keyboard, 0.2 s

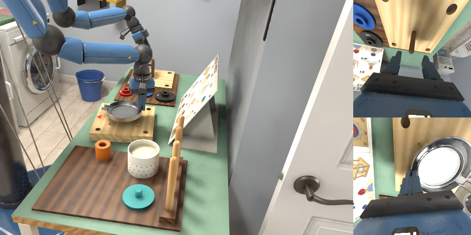R -95 573 1019, 1 100 0, -95 0 -32, 4. L -111 497 1494, 50 86 -5, 10 0 100, 55. Base. Camera 664, 5 51 86, 100 -9 0

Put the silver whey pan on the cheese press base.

R> d2 f8 w4 q1 x4
